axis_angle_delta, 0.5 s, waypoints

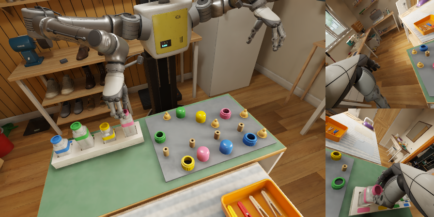R 522 -421 998, 0 0 -100, 81 -58 0, 28, tips 15 28 134, 26 72 135, 7 72 135, -11 46 61. L 530 242 1096, 0 0 -100, -96 -29 0, 104, tips 9 10 133, 25 -112 135, 7 -113 135, -11 -113 131. Base. Camera 1024 -445 1413, -70 26 -66, 42 90 -9

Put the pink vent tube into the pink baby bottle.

right position: 0.0 0.0 0.0; rotation: 0.24 0.56 -0.79 0.1; gripper: 3.3; thumb: 0.0 -0.3 0.0; index: 0.0 0.2 0.0; middle: 0.0 0.2 0.0; ring: 0.0 0.0 0.0
left position: 0.0 0.0 0.0
base: 0.0 0.0 0.0
